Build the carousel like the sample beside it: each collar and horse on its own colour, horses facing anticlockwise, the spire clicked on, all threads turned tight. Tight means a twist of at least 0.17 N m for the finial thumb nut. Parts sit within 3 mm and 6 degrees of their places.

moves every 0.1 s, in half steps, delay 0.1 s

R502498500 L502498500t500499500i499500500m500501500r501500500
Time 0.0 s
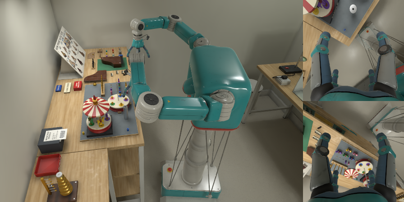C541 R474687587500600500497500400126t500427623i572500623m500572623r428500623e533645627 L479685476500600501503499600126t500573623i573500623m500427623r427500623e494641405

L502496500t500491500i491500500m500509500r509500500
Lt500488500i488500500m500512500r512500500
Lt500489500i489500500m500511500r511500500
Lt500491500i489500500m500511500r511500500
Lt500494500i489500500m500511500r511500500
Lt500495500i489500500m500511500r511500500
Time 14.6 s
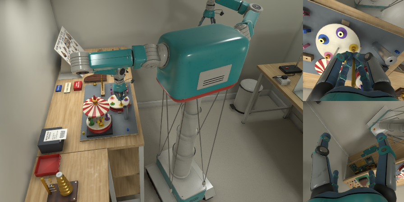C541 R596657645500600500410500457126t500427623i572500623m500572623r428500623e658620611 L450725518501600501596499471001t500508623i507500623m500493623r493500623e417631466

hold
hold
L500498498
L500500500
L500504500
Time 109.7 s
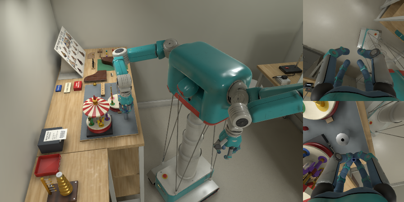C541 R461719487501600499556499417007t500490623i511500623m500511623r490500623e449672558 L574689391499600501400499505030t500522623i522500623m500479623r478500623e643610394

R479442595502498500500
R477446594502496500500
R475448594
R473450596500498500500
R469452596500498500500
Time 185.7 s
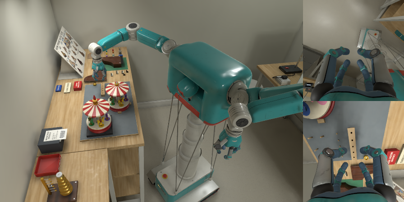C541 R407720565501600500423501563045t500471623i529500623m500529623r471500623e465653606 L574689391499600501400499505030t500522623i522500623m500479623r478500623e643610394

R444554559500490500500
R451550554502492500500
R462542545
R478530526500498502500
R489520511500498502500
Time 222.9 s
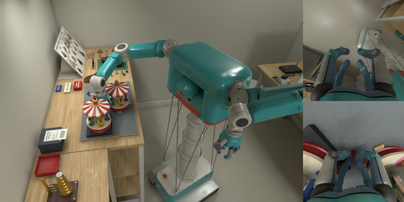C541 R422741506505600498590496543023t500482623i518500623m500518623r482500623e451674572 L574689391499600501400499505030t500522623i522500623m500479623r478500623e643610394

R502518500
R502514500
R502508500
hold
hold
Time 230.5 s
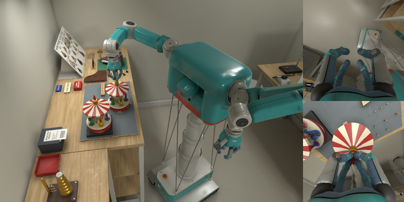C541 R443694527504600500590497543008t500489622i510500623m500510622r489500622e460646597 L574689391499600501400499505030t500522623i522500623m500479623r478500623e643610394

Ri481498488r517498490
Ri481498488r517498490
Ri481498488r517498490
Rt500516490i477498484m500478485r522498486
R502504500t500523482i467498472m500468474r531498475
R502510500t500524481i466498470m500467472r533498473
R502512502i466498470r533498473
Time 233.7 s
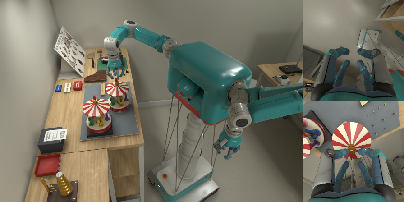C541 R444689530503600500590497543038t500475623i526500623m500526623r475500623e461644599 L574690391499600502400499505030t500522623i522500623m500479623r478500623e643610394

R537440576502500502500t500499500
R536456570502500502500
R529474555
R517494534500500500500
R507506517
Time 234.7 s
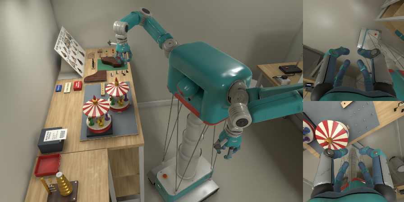C541 R454677550501600501590499543040t500473623i527500623m500527623r474500623e481631616 L574689391499600501400499505030t500522623i522500623m500479623r478500623e643610394

hold
hold
hold
hold
hold
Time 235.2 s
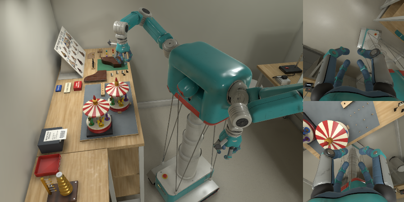C541 R454677550501600501590499543040t500473623i527500623m500527623r474500623e481631616 L574689391499600501400499505030t500522623i522500623m500479623r478500623e643610394

done
